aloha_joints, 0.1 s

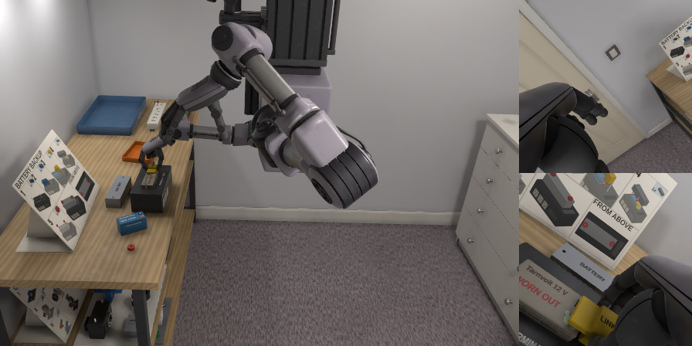R joints 0 35 97 31 -59 6, 488 -461 122, 0 0 -100, 100 -2 0, 28, tips 15 26 124, 22 68 125, 5 69 125, -11 40 59, -27 38 54. L joints 56 112 131 -61 91 -143, 220 311 642, 0 0 -100, -100 0 0, 96, tips 15 12 123, 26 -105 124, 5 -106 125, -16 -106 122, -40 -102 103. Torso joints 788. Base. Camera 111 1267 1099, -2 -87 -50, -100 1 4
[0.981, 1.956, 2.286, -1.066, 1.587, -2.488, 1.00, 0.015, 0.012, 0.123, 0.026, -0.105, 0.124, 0.005, -0.106, 0.125, -0.016, -0.106, 0.122, -0.040, -0.102, 0.103, -0.005, 0.603, 1.697, 0.547, -1.028, 0.107, 0.29, 0.015, 0.026, 0.124, 0.022, 0.068, 0.125, 0.005, 0.069, 0.125, -0.011, 0.040, 0.059, -0.027, 0.038, 0.054, 0.788, 0.000, 0.000, 0.000]

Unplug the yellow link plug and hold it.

[0.981, 1.956, 2.287, -1.066, 1.585, -2.487, 1.00, 0.015, 0.012, 0.123, 0.026, -0.105, 0.124, 0.005, -0.106, 0.125, -0.016, -0.106, 0.122, -0.040, -0.102, 0.103, -0.007, 0.622, 1.723, 0.555, -1.046, 0.125, 0.13, 0.019, 0.060, 0.110, 0.020, 0.047, 0.118, 0.005, 0.051, 0.118, -0.011, 0.041, 0.057, -0.027, 0.039, 0.052, 0.788, 0.000, 0.000, 0.000]
